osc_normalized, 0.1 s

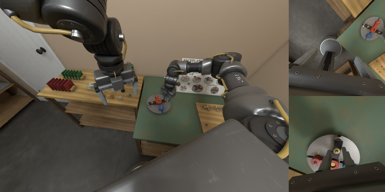R 507 -392 62, 0 0 -100, -97 -26 0, 30. L 384 -45 389, 0 0 -100, 0 -100 0, 110. Base. Camera 122 -32 675, 60 -26 -76, -40 -92 0

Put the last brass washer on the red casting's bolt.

[-0.020, -0.014, 0.056, 0.000, 0.000, 0.000, 0.45, 0.000, 0.000, 0.000, 0.000, 0.000, 0.000, -1.00, 0.000, 0.000, 0.000]
